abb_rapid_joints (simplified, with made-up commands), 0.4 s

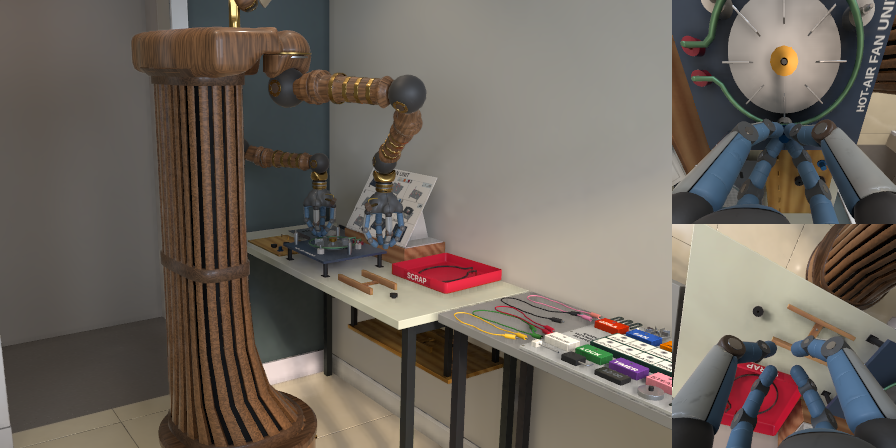R joints 79 93 -135 135 57 -58 0, 375 -387 179, 0 0 -100, 43 91 0, 36, tips 0 -28 179, 27 0 178, 0 27 178, -28 0 179. L joints 54 52 -114 118 46 -90 112, 469 108 111, 1 0 -100, -78 -63 0, 9, tips 0 14 178, 14 0 179, 0 -14 179, -15 0 179. Torso joints 552. Base. Camera -1232 -2184 789, 60 77 -22, 79 -61 0
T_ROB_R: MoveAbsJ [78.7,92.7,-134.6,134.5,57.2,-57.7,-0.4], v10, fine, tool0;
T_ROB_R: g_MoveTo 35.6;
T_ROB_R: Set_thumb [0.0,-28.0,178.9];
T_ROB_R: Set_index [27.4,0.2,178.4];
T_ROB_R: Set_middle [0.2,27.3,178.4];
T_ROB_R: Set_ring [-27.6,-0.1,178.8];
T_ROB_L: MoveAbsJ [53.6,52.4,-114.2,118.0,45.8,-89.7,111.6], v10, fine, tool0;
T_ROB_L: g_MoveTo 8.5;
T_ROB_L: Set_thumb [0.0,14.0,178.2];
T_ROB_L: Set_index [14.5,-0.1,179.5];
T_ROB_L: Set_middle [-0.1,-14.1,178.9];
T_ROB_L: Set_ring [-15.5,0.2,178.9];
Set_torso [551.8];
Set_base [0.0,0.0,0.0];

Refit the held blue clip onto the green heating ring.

T_ROB_R: MoveAbsJ [78.5,92.8,-134.3,134.4,57.7,-57.8,-0.5], v10, fine, tool0;
T_ROB_R: Set_thumb [0.0,-28.0,178.5];
T_ROB_R: Set_index [27.8,0.2,178.5];
T_ROB_R: Set_middle [0.2,27.7,178.6];
T_ROB_R: Set_ring [-28.0,-0.1,178.3];
T_ROB_L: MoveAbsJ [53.4,52.2,-115.3,116.2,45.5,-88.0,111.3], v20, fine, tool0;
T_ROB_L: g_MoveTo 0.0;
T_ROB_L: Set_thumb [-1.0,-12.0,159.9];
T_ROB_L: Set_index [-25.4,0.1,148.6];
T_ROB_L: Set_middle [0.2,24.8,148.9];
T_ROB_L: Set_ring [22.6,-0.2,148.9];
Set_torso [550.2];
Set_base [0.1,-0.1,0.0];
